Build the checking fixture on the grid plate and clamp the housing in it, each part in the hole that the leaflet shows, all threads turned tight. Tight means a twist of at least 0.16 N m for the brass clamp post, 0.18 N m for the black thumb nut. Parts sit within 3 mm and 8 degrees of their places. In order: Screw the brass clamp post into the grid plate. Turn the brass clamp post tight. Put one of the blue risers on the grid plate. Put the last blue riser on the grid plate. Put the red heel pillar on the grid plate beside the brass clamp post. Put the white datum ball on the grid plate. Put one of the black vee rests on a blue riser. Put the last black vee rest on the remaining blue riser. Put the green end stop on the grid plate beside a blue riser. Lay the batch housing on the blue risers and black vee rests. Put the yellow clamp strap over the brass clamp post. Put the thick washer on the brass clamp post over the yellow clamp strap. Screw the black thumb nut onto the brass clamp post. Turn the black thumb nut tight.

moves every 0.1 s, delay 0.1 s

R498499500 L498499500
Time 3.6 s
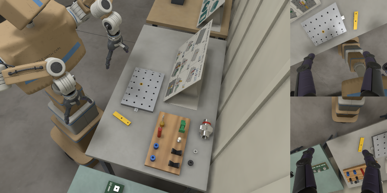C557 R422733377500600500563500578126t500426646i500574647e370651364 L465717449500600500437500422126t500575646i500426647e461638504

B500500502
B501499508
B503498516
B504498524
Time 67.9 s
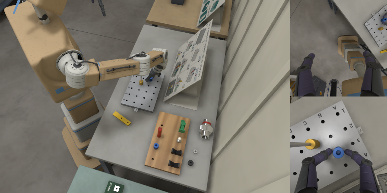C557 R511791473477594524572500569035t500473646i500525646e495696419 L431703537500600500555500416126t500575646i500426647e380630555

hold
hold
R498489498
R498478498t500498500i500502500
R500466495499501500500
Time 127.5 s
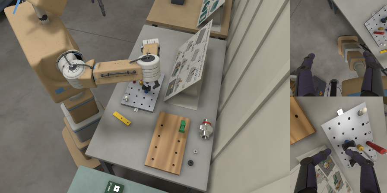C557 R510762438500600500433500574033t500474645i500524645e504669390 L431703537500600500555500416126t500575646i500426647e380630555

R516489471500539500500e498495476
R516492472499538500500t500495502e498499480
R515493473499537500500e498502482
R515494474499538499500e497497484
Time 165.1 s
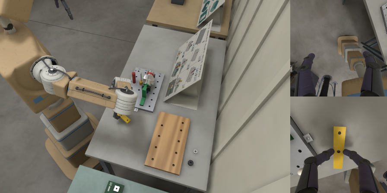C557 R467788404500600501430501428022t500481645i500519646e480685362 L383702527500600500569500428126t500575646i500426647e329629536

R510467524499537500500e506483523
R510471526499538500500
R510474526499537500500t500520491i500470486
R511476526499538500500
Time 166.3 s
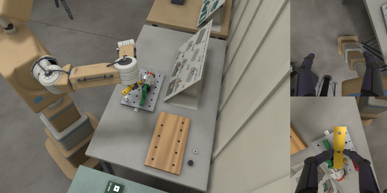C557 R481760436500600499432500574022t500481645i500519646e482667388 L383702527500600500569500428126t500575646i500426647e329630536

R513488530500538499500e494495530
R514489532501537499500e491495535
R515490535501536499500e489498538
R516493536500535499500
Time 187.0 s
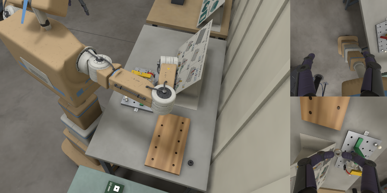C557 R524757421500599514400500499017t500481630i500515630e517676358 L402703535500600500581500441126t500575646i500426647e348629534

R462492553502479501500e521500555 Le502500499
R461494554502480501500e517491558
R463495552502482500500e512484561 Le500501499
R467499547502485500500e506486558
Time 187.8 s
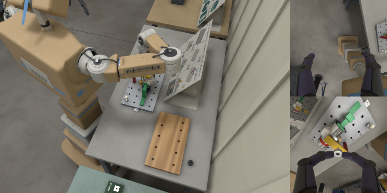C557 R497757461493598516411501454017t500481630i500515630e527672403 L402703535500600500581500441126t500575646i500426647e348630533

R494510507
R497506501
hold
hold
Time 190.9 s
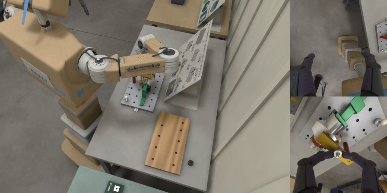C557 R495769464492598516412501453017t500481630i500515630e526680410 L402703535500600500581500441126t500575646i500426647e348630533

Rt500500499i500499500
Rt500498500i500502500
R499499500t500495500i500505500
Rt500492500i500510500
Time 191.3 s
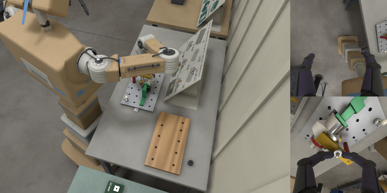C557 R495769464492598516412501453018t500481630i500515630e526680410 L402703535500600500581500441126t500575646i500426647e348630533

Rt500495500
hold
hold
hold
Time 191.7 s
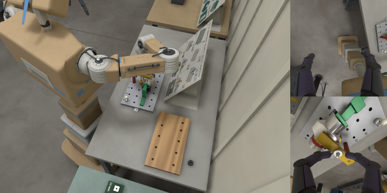C557 R495769464492598516412501453034t500474630i500524631e526680411 L402703535500600500581500441126t500575646i500426647e348630533

hold
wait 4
R498491499
R498483499
R499481499
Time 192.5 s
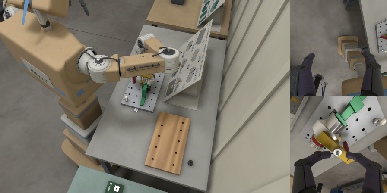C557 R495765464493598517412501453034t500474630i500525631e526678410 L402703535500600500581500441126t500575646i500426647e348630533

R499484499
R500489500
hold
hold
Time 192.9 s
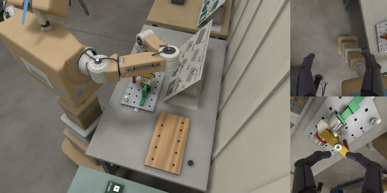C557 R495761464493598517412501453034t500474630i500525631e526676410 L402702535500600500581500441126t500575646i500426647e348630533

hold
R498499499t500499502i500502502
Rt500490510i500512510
Rt500471517i500530517
Rt500461514i500538514
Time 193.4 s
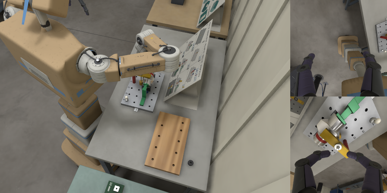C557 R495761464492598517412501453047t500468637i500532637e526676410 L402703535500600500581500441126t500575646i500426647e348630533

Rt500468506i500532506
Rt500480500i500521500
Rt500490499i500511499
hold
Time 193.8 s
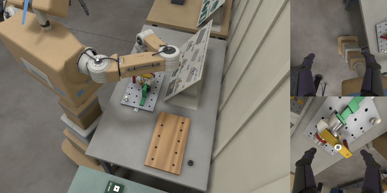C557 R495761464492598516412501453125t500429647i500571647e526676410 L402703535500600500581500441126t500575646i500426647e348630533

Rt500498499
R500495497t500511500i500488500
R503488492i500488500
R508484482t500511499i500490499
R514484470499500500500t500507499i500491499
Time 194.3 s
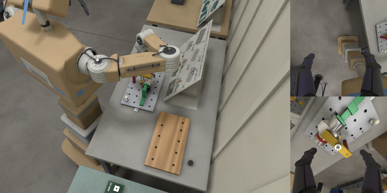C557 R495759463493598517412501453113t500435647i500564648e526675408 L402703535500600500581500441126t500575646i500426647e348630533

R521487458498499499500t500506499i500489499e502493456
R526491449497499499500t500505500i500488500e498494448
R529495444496500498500t500506500i500488500
R529499442495500498500t500507500i500487500
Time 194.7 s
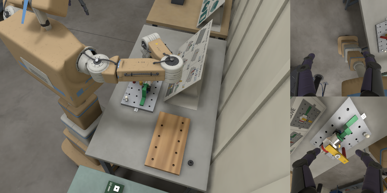C557 R504754447493599515412501452092t500443646i500552646e527672389 L402702535500600500581500441126t500575646i500426647e348629534

R529501441495500498500t500508500i500488500
R528503443495500498500t500508500i500488500
R525503450495500498500t500508500i500489500
R516503465496500498500t500508500i500495500
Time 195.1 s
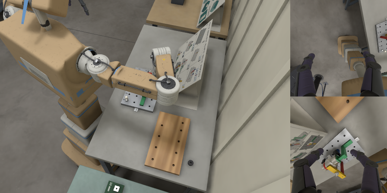C557 R517755422496600509412501452069t500452646i500538646e521675365 L402702534500600500581500441126t500575646i500426647e348629534

R512503474497500498500t500508500i500495500
R511502479498500498500t500511500
R511501478498500498500t500501500i500496500
R513502472497500498500t500502500i500499500e491497487 Le502500499
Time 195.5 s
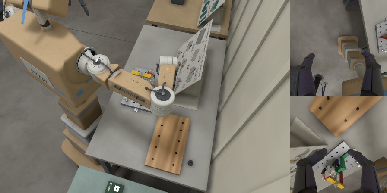C557 R524757409498600505412500452052t500463646i500531647e516677356 L402703535500600500581500441126t500575646i500426647e348629534

R519506460496500498500t500502500i500498500e487493483
R525509448495500498500t500507499i500493498e485489481
R528510445495500497500t500505500i500501500e486486485
R528512444495500497500i500497500e489487489
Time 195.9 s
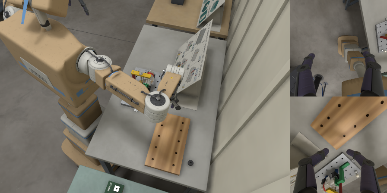C557 R533760393500600500412500452045t500467646i500528646e510674348 L402702534500600500581500441126t500575646i500426647e348629534

R528513444495500496500i500504501e491492491
R528515444495500496500
R528517444495500497500
R527520446496500497500
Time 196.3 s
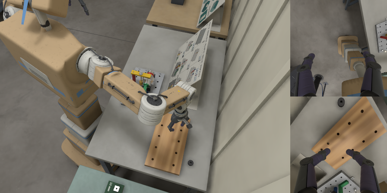C557 R546766369503600493412500452043t500469646i500529646e507670345 L402702535500600500581500441126t500575646i500426647e348629534

R526524448496500497500
R524526451496500497500
R521527458497500497500
R516528467498500497500
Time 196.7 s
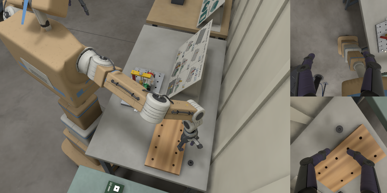C557 R558776347505599488412499452044t500469646i500530647e510674348 L402702535500600500581500441126t500575646i500426647e348629534

R511527476498499498500
R507523486
R503518494
R500513499
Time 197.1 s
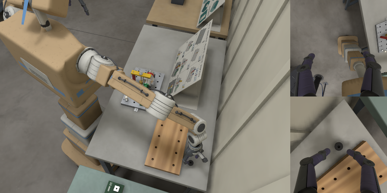C557 R564787335507599486413499451044t500469646i500530647e515682356 L402702535500600500581500441126t500575646i500426647e347629534

hold
R498500500
hold
R498499500
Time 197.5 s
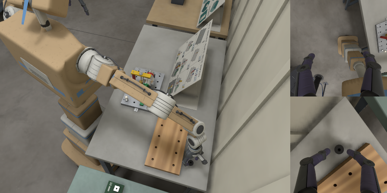C557 R564791335508599485413499451044t500469646i500530647e516685357 L402702535500600500581500441126t500575646i500426647e347629534

hold
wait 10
R498497500
hold
R498498500
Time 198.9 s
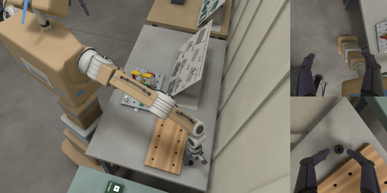C557 R564791335508599485413500451044t500469646i500530647e516685357 L402702535500600500581500441126t500575646i500426647e348629534

hold
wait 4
R497505500499501499500
R496511500t500506500i500494500
R497514500t500512500i500488500
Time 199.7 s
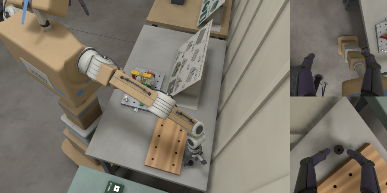C557 R564793335508598485412500452044t500470646i500530647e516685358 L402702535500600500581500441126t500575646i500426647e348629534

R498512501t500506500i500494500
R499507500t500505499i500492498
R499501500500500499500t500509497i500485495
R498499500t500515494i500477491
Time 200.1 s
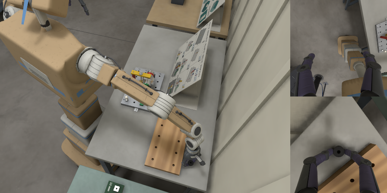C557 R564798335508598484412500452027t500478646i500521646e517690360 L402703535500600500581500441126t500575646i500426647e348629534

Rt500515494
Rt500516494i500478492
hold
R499497500t500510497i500487496
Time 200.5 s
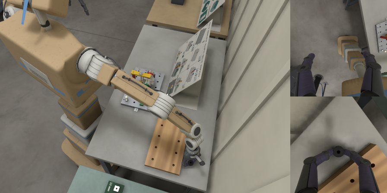C557 R563798335509598485412500452023t500479645i500519646e517689360 L402702535500600500581500441126t500575646i500426647e348629534

R499491500t500507499i500492498
R499483501i500491497
R499473504t500507498
R499465511500499500500
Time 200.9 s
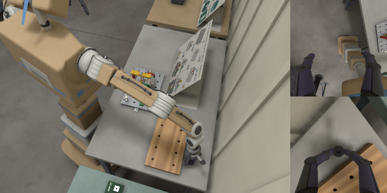C557 R564793335509598484412500452025t500479646i500520646e517687358 L402702534500600500581500441126t500575646i500426647e348629534

R500459524500497501500t500508497i500489496
R501455538501496501500t500509496i500486495
R499459549501495501500t500511496i500484494
R496464556500495501500t500512495i500482493
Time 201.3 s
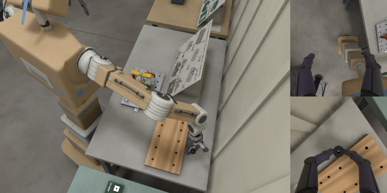C557 R565777347510598485414501448024t500480646i500520646e513677352 L402702535500600500581500441126t500575646i500426647e348629534

R492470561500494501500t500514495i500479492
R489475562501493501500t500515494i500477491
R485479563501493501500
R483482559500494501500
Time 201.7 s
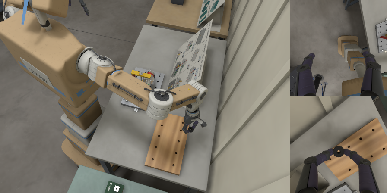C557 R561765373511599487420501440023t500480645i500520646e514675353 L402703535500600500581500441126t500575646i500426647e348629534

R486488544500495501500
R490494525
R492497514501499501500
R493496511501499501500e503502506
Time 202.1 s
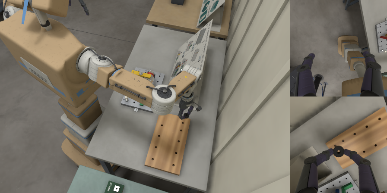C557 R557761389511599487423500436023t500480645i500520646e517677358 L402703535500600500581500441126t500575646i500426647e348629534

R494495511500498501500e505495509 Le502500499
R494495512e505494509
R494494514500498500500e506492510 Le502500499
R494494514
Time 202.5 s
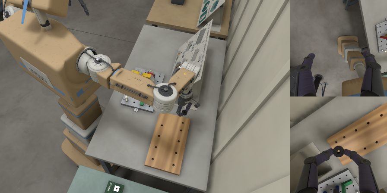C557 R554760393510599488425500434023t500480645i500520646e519677360 L402702534500600500581500441126t500575646i500426647e348629534

R494494512500499500500
R493495512500498500500
R487493526500496500500
R478489545500494500500
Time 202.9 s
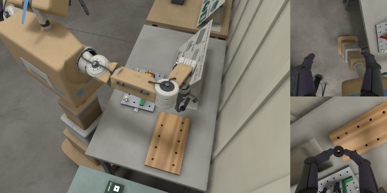C557 R552759399511599488427500432023t500480645i500520646e520674364 L402702535500600500581500441126t500575646i500426647e347629534

R470488558501493500500e514483543
R467488561501493501500e512480548
R466488558501493501500e508477552
R464489557501492501500e505480555
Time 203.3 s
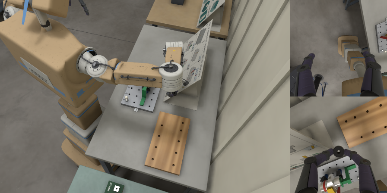C557 R540755423512599490434500425023t500480645i500520646e525668379 L402703535500600500581500441126t500575646i500426647e347629533

R463489557501493501500e499477561
R463490556501494501500e493479562
R464489557501494500500
R465489555501494500500
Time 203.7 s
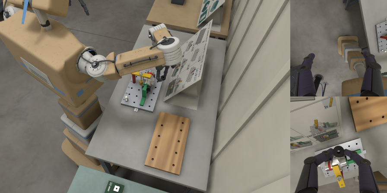C557 R525751447513599491442500419023t500480645i500520646e525658404 L402703535500600500581500441126t500575646i500426647e348629533

R468490551501495501500t500512496i500482493e478486555
R473491546500497501500t500507498i500489497
R482491534501498500500
R487493523501498500500t500507498i500491497
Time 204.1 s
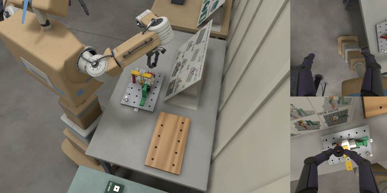C557 R513747468513599491447500415024t500479646i500520646e517653426 L402703535500600500581500441126t500575646i500426647e348629533

R493496512i500490497
R498498504t500508497i500488496
Rt500510497i500486495
Rt500511496i500483494
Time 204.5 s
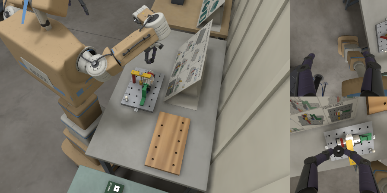C557 R511746473513599492448500415024t500479646i500520646e513653432 L402703535500600500581500441126t500575646i500426647e347629533

Rt500513495i500481492
Rt500514494i500479491
Rt500515494i500477491
R500499497
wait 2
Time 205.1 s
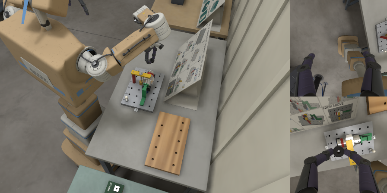C557 R511746473513599493448500415023t500480645i500520646e513653432 L402703535500600500581500441126t500575646i500426647e347629533

hold
R491501495500495500500
R481505491500488500500
R471509486500478499500
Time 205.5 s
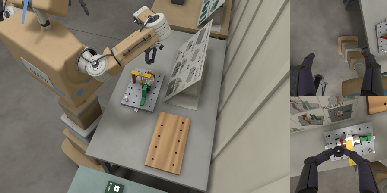C557 R510747472513599493450500413023t500480645i500520646e514653431 L402703535500600500581500441126t500575646i500426647e347629533

R467512484500470499500
R469516485500471499500t500513496i500481493
R477519489500477499500t500511496i500483494
R486518493500486500500t500509497i500486495e496509510
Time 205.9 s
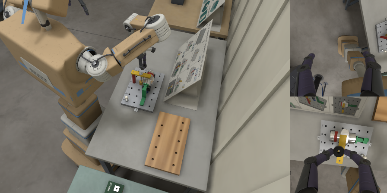C557 R498752466517599499485501401023t500480645i500520646e514654432 L401702535500600500581500441126t500575646i500426647e347629533

R494514496t500506498i500491497e497507507
R498507498500499500500t500508497i500488496e500506503
Rt500507498i500490497
hold
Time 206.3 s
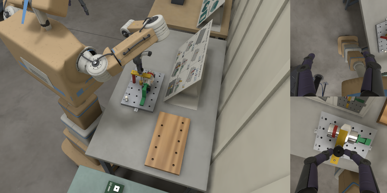C557 R495759465517599500498501400024t500479646i500520646e513658435 L402703535500600500581500441126t500575646i500426647e348629533

hold
hold
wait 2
R499501499499500499500
R498503500
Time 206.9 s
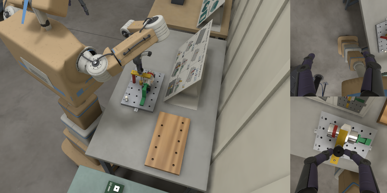C557 R495759465517598500498501400025t500479646i500520646e513658435 L402703535500600500581500441126t500575646i500426647e347629533

R498504500499500499500
R499505499
R500505498
R500504499
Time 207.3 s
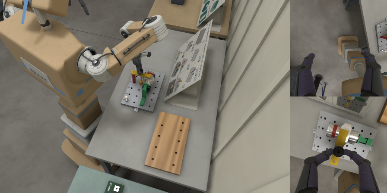C557 R494762465518598499498499400025t500479646i500520646e512659437 L402703535500600500581500441126t500575646i500426647e348629533

R499502499
R499500499500502500500i500489496
R499499499500514500500
R499499500500526500500t500509497i500487496
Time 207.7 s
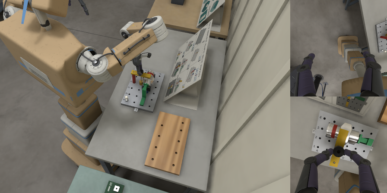C557 R495763465518598498494499400024t500479646i500520646e512660438 L402702535500600500581500441126t500575646i500426647e347629533

R499500500500531500500t500508498i500489497
R499499500501532500500t500507498i500491497
R500499500501532500500t500508497i500488496
R500500500500533500500t500510496i500485495
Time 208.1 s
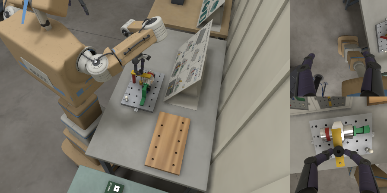C557 R495763465516598491451500413024t500479646i500520646e511662439 L402703535500600500581500441126t500575646i500426647e348629533

R500499500500533500500t500512496i500483494
R500499500500531500500t500513495i500481493e500504501
R500499499500518500500t500515494i500479491
R499499499500506500500t500510497i500486495
